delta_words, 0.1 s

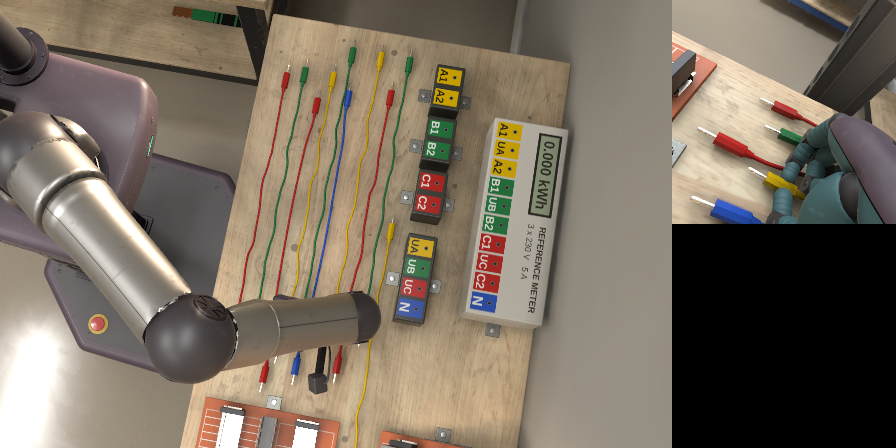R -115 1438 85, -5 98 -20, -96 0 27, 0, tips 18 36 105, 19 56 107, 6 43 71, -10 40 63, -21 39 57. Base. Camera 1435, -1 98 20, 100 2 0

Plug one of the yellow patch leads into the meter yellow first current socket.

R up 18 open 1t503524482i506475480m500500498r500500499l500500498 B500500500
